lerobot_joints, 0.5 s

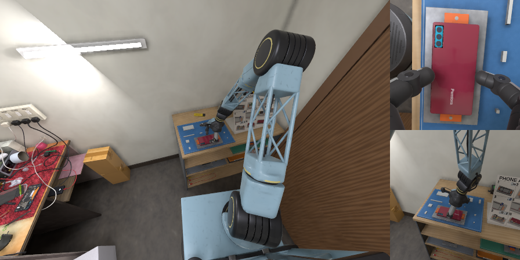R joints 20 39 14 116 17 34 -32, 620 2 56, -6 32 -95, 99 15 -1, 59, tips 0 -42 166, 30 124 158, 0 40 167, -30 123 158. Torso joints 523. Camera 18 192 852, 65 -9 -75, -13 -99 0
{"j1.pos": 19.8, "j2.pos": 38.5, "j3.pos": 13.8, "j4.pos": 115.9, "j5.pos": 17.1, "j6.pos": 33.9, "j7.pos": -32.0, "grip.pos": 39, "thumb_x.pos": 0.0, "thumb_y.pos": -42.1, "thumb_z.pos": 165.7, "index_x.pos": 30.3, "index_y.pos": 123.6, "index_z.pos": 157.9, "middle_x.pos": 0.0, "middle_y.pos": 39.9, "middle_z.pos": 167.5, "ring_x.pos": -30.3, "ring_y.pos": 123.1, "ring_z.pos": 158.3, "t1.pos": 522.9}

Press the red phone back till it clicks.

{"j1.pos": 4.2, "j2.pos": 35.8, "j3.pos": 3.6, "j4.pos": 119.8, "j5.pos": 3.7, "j6.pos": 24.4, "j7.pos": -13.0, "grip.pos": 31, "thumb_x.pos": 0.0, "thumb_y.pos": -36.7, "thumb_z.pos": 158.4, "index_x.pos": 30.3, "index_y.pos": 124.8, "index_z.pos": 156.7, "middle_x.pos": 0.0, "middle_y.pos": 33.3, "middle_z.pos": 159.8, "ring_x.pos": -30.3, "ring_y.pos": 124.7, "ring_z.pos": 157.1, "t1.pos": 523.0}
